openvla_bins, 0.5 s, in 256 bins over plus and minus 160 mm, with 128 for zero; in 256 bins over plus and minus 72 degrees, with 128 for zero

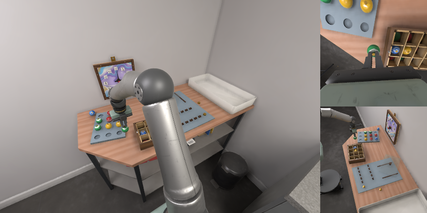R -218 113 757, -1 78 62, 86 -31 40, 8. Camera 704, 0 -78 -62

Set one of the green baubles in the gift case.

222 132 125 128 142 139 17
